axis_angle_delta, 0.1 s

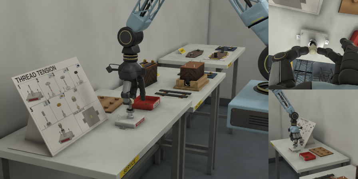R 633 4 91, 0 0 -100, 20 -98 0, 23, tips 0 -25 157, 30 95 176, 0 21 160, -30 95 176. Camera -93 1389 578, 44 -86 -27, -89 -46 0

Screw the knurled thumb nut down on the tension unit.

position: 0.0 0.1 0.0; rotation: 0.00 0.00 -1.00 27.5; gripper: 0.8; thumb: 0.0 0.6 -0.3; index: 0.0 0.0 0.0; middle: 0.0 -1.0 -0.6; ring: 0.0 0.0 0.0
